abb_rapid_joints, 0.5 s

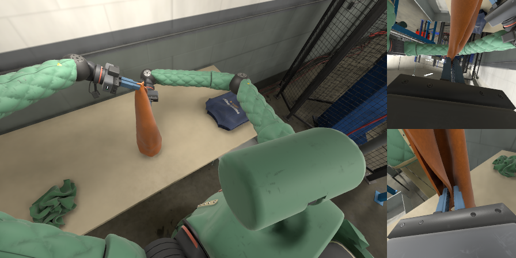R joints 77 32 -83 88 146 -91 -91, 701 4 1097, -78 51 -37, 55 84 0, 12. L joints 127 41 -126 108 1 55 -90, 673 30 1317, -35 -81 -47, 92 -40 -1, 4. Torso joints 752. Base. Camera 118 198 1828, 42 -39 -82, -58 -81 9
T_ROB_R: MoveAbsJ [76.8,31.7,-83.1,88.0,146.4,-90.6,-91.4], vmax, fine, tool0;
T_ROB_R: g_MoveTo 12.2;
T_ROB_L: MoveAbsJ [127.5,40.8,-125.7,107.7,0.7,55.2,-90.4], vmax, fine, tool0;
T_ROB_L: g_MoveTo 4.1;
Set_torso [751.6];
Set_base [0.0,0.0,0.0];

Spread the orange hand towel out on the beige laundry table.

T_ROB_R: MoveAbsJ [76.4,31.6,-83.2,87.9,146.0,-90.5,-91.6], vmax, fine, tool0;
T_ROB_L: MoveAbsJ [127.4,40.7,-125.6,107.6,0.7,55.5,-90.5], vmax, fine, tool0;
T_ROB_L: g_MoveTo 0.0;
